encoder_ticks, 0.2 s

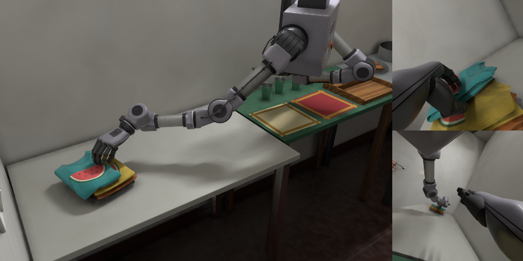R joints -58 -2 137 -89 60 89, 166 -25 966, 30 70 -65, 47 49 74, 29, tips 55 104 74, 30 143 97, 5 154 102, -20 144 98, -44 122 85. L joints 34 31 46 -32 -51 73, 576 720 890, 15 40 -91, -31 -85 -42, 40, tips 15 -20 124, 23 -74 126, 5 -75 125, -13 -74 122, -34 -75 109. Torso joints 428. Base. Camera -250 1569 1703, 38 -76 -52, -90 -44 -2
1384,2020,3601,1031,2732,3063,29,55,104,74,30,143,97,5,154,102,-20,144,98,-44,122,85,2436,2406,2570,1681,1463,2879,40,15,-20,124,23,-74,126,5,-75,125,-13,-74,122,-34,-75,109,428,0,0,2048

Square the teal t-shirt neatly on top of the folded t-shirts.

1384,2020,3601,1031,2733,3063,29,55,104,74,30,143,98,5,153,102,-20,144,98,-44,122,85,2443,2406,2557,1677,1470,2881,35,15,-23,124,22,-70,126,5,-71,125,-13,-71,122,-34,-72,109,428,0,0,2048
